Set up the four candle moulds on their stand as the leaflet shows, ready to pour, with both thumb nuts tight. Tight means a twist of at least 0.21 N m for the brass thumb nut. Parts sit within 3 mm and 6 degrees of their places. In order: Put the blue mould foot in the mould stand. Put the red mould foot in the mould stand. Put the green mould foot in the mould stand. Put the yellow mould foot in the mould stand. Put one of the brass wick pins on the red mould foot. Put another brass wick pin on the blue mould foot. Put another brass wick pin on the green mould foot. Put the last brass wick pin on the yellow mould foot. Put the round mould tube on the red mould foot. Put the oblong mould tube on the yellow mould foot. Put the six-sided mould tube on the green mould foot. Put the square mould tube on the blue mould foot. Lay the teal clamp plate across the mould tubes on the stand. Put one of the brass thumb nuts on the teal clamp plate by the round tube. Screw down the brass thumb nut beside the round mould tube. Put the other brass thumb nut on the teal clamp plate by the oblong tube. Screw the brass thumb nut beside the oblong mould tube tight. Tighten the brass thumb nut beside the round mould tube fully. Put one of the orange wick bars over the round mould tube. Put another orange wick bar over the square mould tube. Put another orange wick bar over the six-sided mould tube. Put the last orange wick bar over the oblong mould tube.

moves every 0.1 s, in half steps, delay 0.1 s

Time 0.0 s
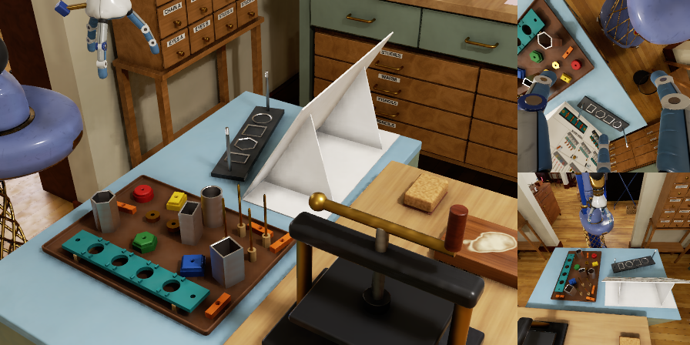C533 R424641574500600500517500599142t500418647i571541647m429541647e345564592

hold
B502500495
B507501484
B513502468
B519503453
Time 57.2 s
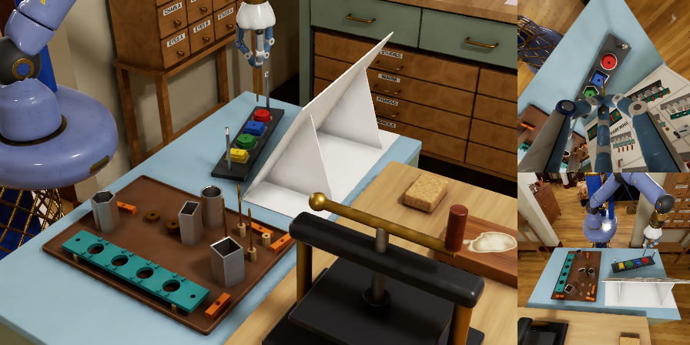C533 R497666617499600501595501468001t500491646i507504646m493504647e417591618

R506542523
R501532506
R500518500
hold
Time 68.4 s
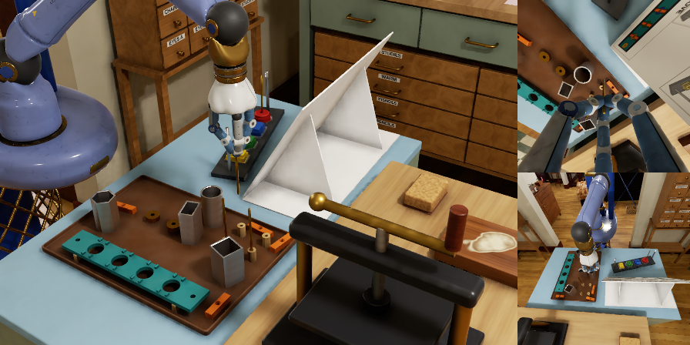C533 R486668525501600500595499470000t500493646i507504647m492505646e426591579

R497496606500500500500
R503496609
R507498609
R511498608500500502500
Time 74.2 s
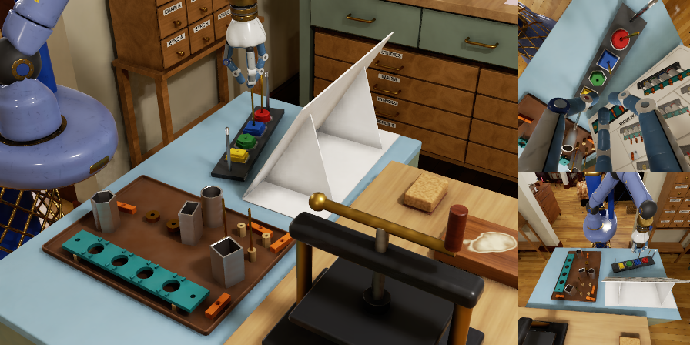C533 R491669595502600500595498469019t500482647i515509646m485509646e413585613

R486496386e513494455
R486498386e515496455
R486498386e517500455
R485498388500498502500e519504454
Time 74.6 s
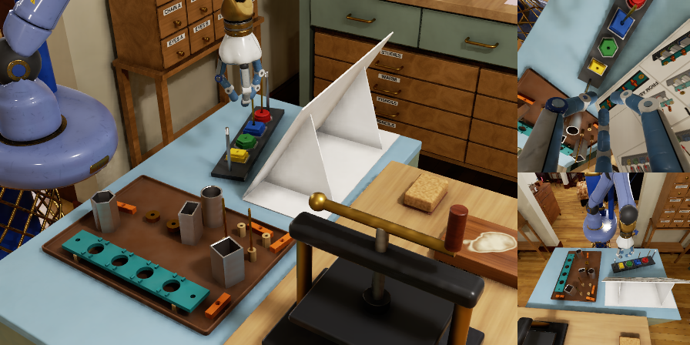C533 R488668568501600500595499469023t500481647i517510646m483510646e416583601

R485498388e521508452
R488498386e521512450
R486498386
R486498386
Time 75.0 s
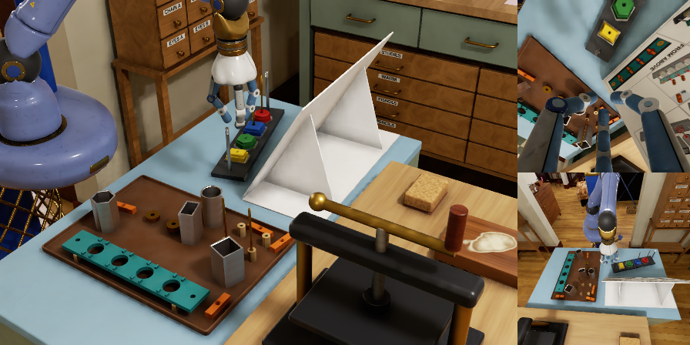C533 R485668544500600500595500470023t500481647i517510646m483510646e421586590

R488496386
R487498388
R488498386
R486498386
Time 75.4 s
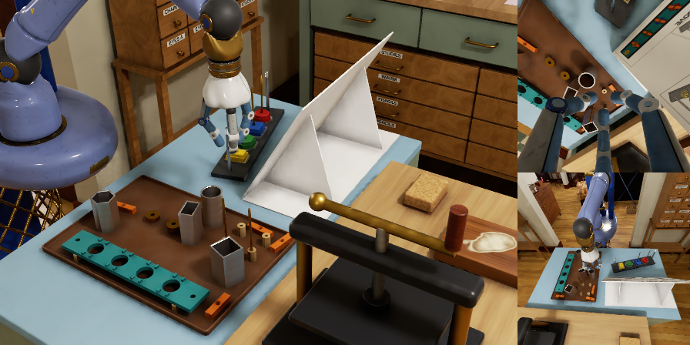C533 R482667519500600500595500470023t500481647i517510646m483510646e425591576

R487502392498498500500e519538432
R489520414e518538446
R494538445500500500500
R497540474
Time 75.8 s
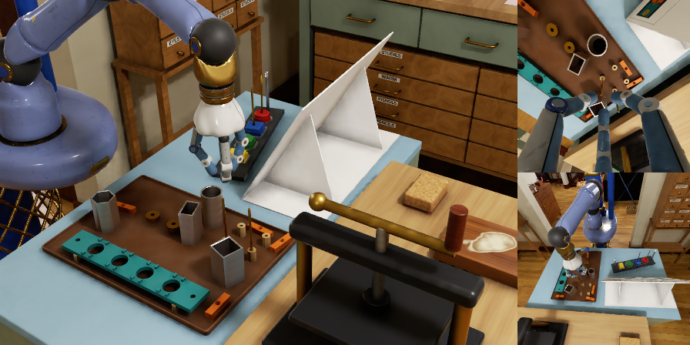C533 R480671501499600501596501471023t500481647i517510646m483510646e429599563

R499532490
R500518500
R500506502498500500500
hold
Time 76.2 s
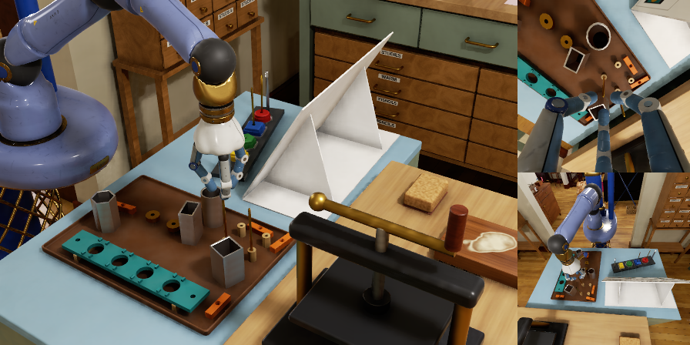C533 R480676500500600501596500470023t500481647i517510646m483510646e429600562

R500498500
hold
hold
hold
R500512500
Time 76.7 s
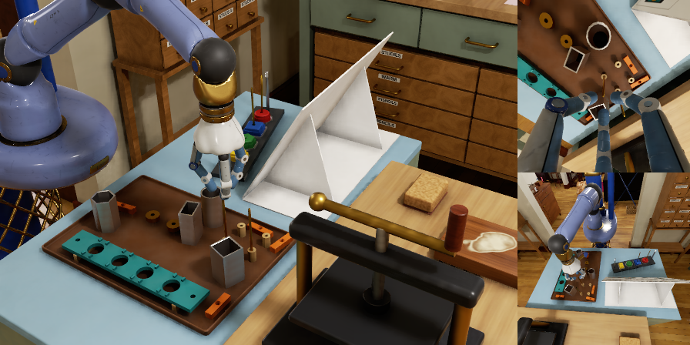C533 R480675500500600500596500470023t500481647i517510646m483510646e429600563

R498524498500500498500
R498536498
R498538498
R500532500
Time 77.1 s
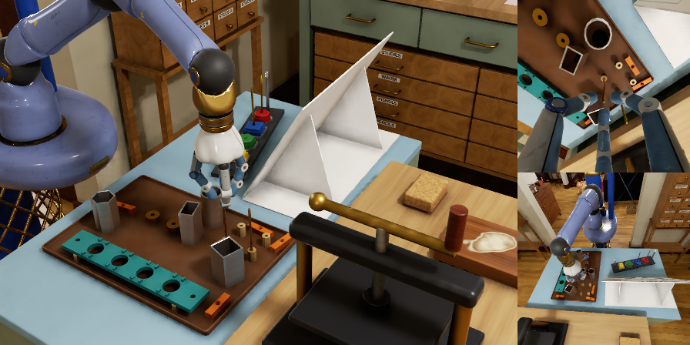C533 R480682499500600500596500470023t500481647i517510646m483510646e430602562

R500522500
hold
hold
R500500500
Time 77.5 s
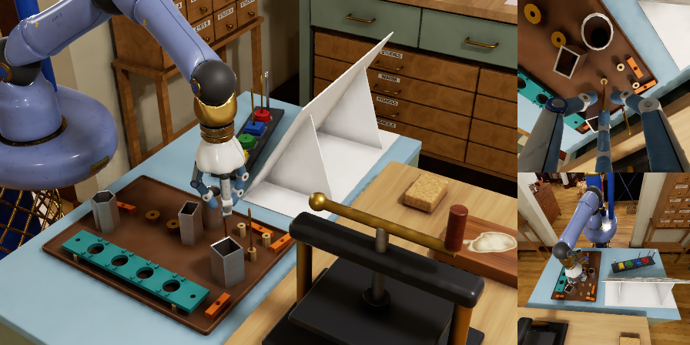C533 R480685499500600500596500470023t500481647i517510646m483510646e431603562

Rt500505500i497498500m504498500
hold
Rt500505500i497498500m504498500
Rt500505500i496498500m504498500
Rt500505500i496498500m504498500
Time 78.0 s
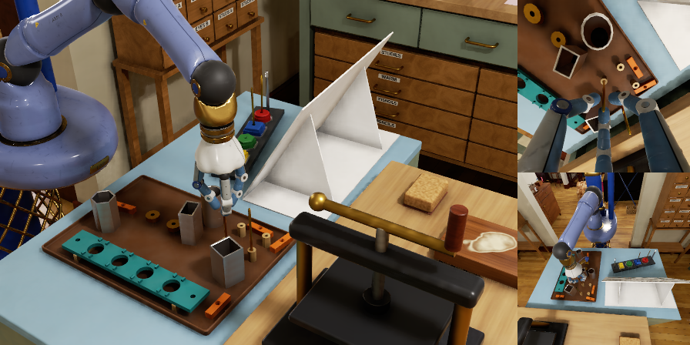C533 R480685499501600500596499470013t500487647i514508646m487507646e431603562

Rt500505500i496498500m504498500
Rt500505500i496497500m504497500
Rt500505500i496497500m504497500
Rt500504500i496497500m504497500
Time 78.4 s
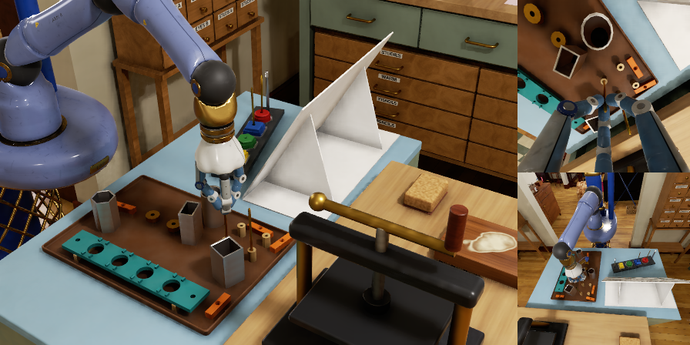C533 R480685499501600500596499470003t500492647i510506647m491505647e431603562

Rt500502499i498499499m502499499
Rt500505497i494497496m506497496
Rt500506496i493496495m508496495
Rt500505497m507496496
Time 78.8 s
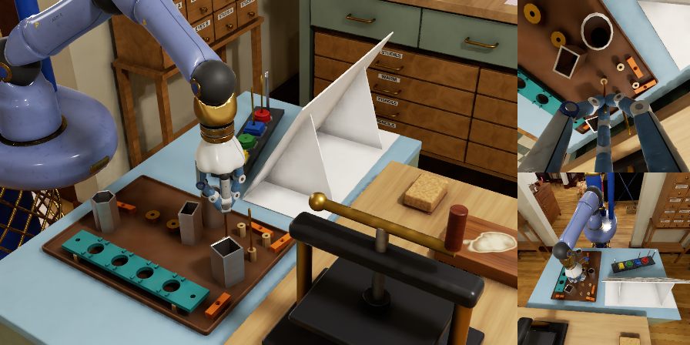C533 R480685499501600500596499470001t500494646i509505646m492504647e431603562

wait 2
R500498500
R500496500
hold
R498496500
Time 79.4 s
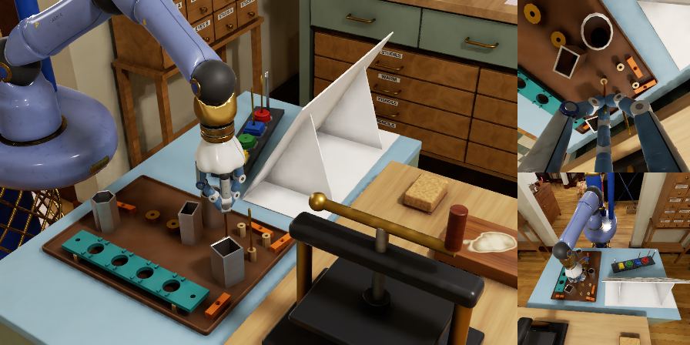C533 R480685500501600500596499470000t500494646i509505646m492504647e431602562

R498496500
R500492500
R500480500
R500460500
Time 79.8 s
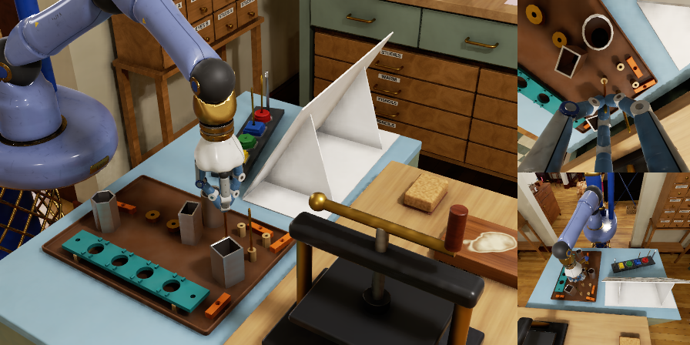C533 R480684500501600500596499470000t500494646i509505646m492504647e430602562

R499434506
R502416518e486474515
R505426549e486466537
R508450577e484462557
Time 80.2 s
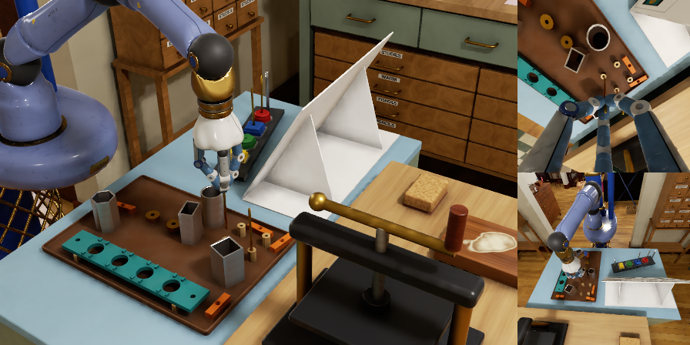C533 R480671501501600500596499470000t500494646i509505646m492504647e428598564

R508476597e483462567
R507494603e481466568
R509500606502502500500m508497496e481470566
R509502607
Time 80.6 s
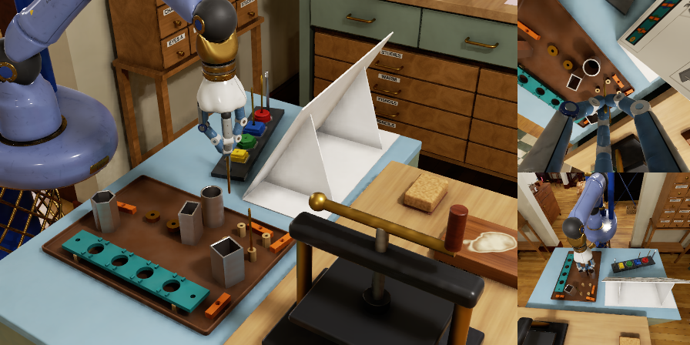C533 R482665520501600499596499470000t500494646i509505646m492504647e424589577

R509502607
R509500606
R509500606
R509500606
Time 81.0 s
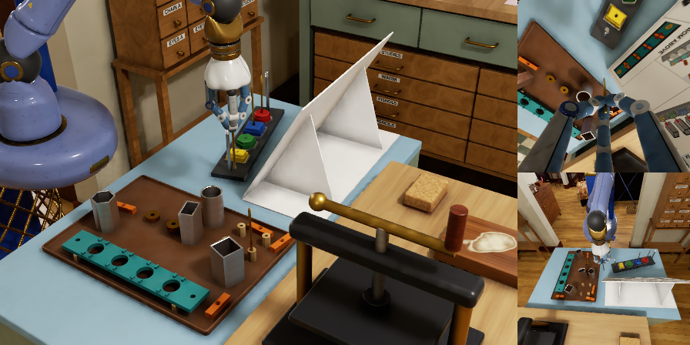C533 R484665543501600500595499470000t500494646i509505646m493504646e419584590

R509500606e481492550
R509500606
R509502606
R509502604500502500500
